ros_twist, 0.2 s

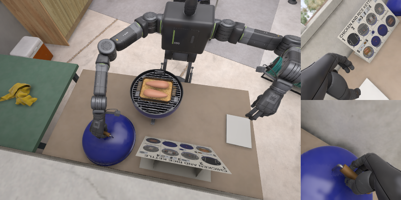R 705 -368 131, 0 0 -100, 99 -10 0, 0, tips 18 42 123, 26 53 124, 4 47 121, -12 50 122, -27 55 110. L 494 368 302, 0 -1 -100, -93 37 0, 49, tips 15 -15 125, 24 -79 126, 6 -79 126, -10 -40 66, -21 -39 60. Base. Camera 858 -40 973, -44 -12 -89, -20 98 -3

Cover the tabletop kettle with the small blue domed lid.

right_twist: {linear: {x: 0.001, y: -0.003, z: 0.005}, angular: {x: 0.00, y: 0.00, z: 0.00}}
right_gripper: {position: 0.000}
right_thumb: {thumb_x: 0.000, thumb_y: 0.000, thumb_z: 0.000}
right_index: {index_x: 0.000, index_y: 0.000, index_z: 0.000}
right_middle: {middle_x: 0.000, middle_y: 0.000, middle_z: 0.000}
right_ring: {ring_x: 0.000, ring_y: 0.000, ring_z: 0.000}
right_little: {little_x: 0.000, little_y: 0.000, little_z: 0.000}
left_twist: {linear: {x: 0.000, y: 0.000, z: 0.000}, angular: {x: 0.00, y: 0.00, z: 0.00}}
left_gripper: {position: 0.048}
left_thumb: {thumb_x: 0.000, thumb_y: 0.000, thumb_z: 0.000}
left_index: {index_x: 0.000, index_y: 0.000, index_z: 0.000}
left_middle: {middle_x: 0.000, middle_y: 0.000, middle_z: 0.000}
left_ring: {ring_x: 0.000, ring_y: 0.000, ring_z: 0.000}
left_little: {little_x: 0.000, little_y: 0.000, little_z: 0.000}
cmd_vel: {linear: {x: 0.000, y: 0.000}, angular: {z: 0.00}}
